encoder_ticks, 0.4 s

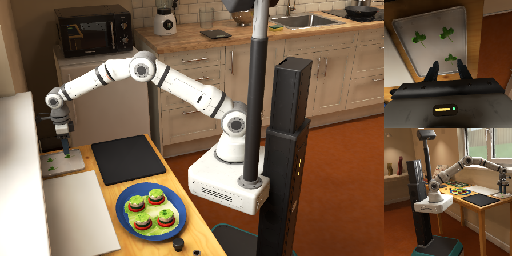R joints -28 54 63 0 64 -21, 670 324 52, -1 -1 -100, 76 -65 0, 46. Torso joints 392. Base. Camera -535 1289 870, 47 -76 -45, -85 -52 -1
1729,2661,2761,2046,2777,1803,46,392,0,0,2048

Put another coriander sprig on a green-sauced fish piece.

1735,2683,2765,2045,2752,1797,46,392,0,0,2048
